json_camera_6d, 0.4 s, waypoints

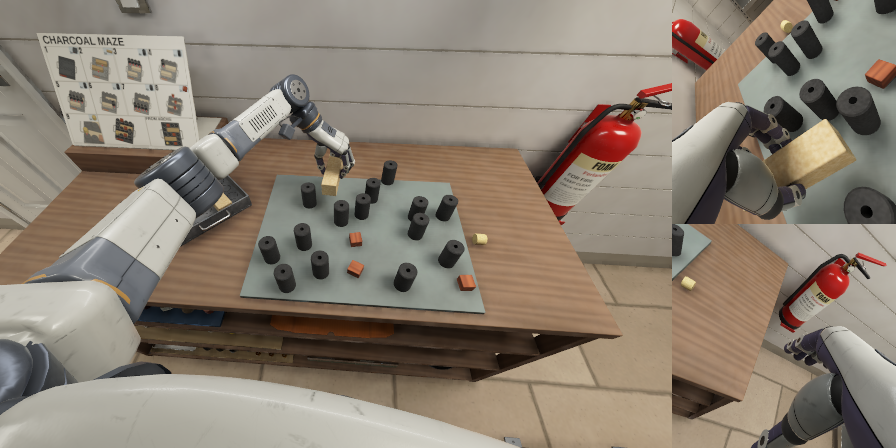R 569 112 341, 0 61 79, 21 -77 60, 96, tips 15 -12 123, 21 106 124, 4 106 125, -13 107 122, -28 104 102. L -7 -147 739, 0 61 79, -99 -13 10, 34, tips 15 -21 124, 24 -70 125, 7 -70 125, -10 -40 60, -21 -39 54. Base. Head 12 52. Camera 600, 0 -61 -79
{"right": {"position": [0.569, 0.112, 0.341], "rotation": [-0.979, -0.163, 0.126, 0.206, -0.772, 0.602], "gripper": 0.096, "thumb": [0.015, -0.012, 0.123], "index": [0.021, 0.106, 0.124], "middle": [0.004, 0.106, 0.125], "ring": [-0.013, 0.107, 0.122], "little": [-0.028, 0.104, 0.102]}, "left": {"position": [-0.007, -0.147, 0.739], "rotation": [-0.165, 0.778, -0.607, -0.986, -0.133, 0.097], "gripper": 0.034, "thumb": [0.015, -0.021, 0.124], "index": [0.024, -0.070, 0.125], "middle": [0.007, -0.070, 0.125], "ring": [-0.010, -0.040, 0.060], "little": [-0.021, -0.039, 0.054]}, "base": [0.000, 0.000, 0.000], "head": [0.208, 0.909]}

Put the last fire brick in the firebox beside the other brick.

{"right": {"position": [0.569, 0.112, 0.340], "rotation": [-0.979, -0.162, 0.128, 0.206, -0.772, 0.601], "gripper": 0.096, "thumb": [0.015, -0.012, 0.123], "index": [0.021, 0.106, 0.124], "middle": [0.004, 0.106, 0.125], "ring": [-0.013, 0.107, 0.122], "little": [-0.028, 0.104, 0.102]}, "left": {"position": [-0.100, -0.162, 0.701], "rotation": [0.027, 0.791, -0.611, -1.000, 0.022, -0.016], "gripper": 0.019, "thumb": [0.017, -0.050, 0.115], "index": [0.022, -0.055, 0.122], "middle": [0.006, -0.056, 0.120], "ring": [-0.010, -0.040, 0.058], "little": [-0.021, -0.040, 0.053]}, "base": [0.000, 0.000, 0.000], "head": [0.200, 0.909]}
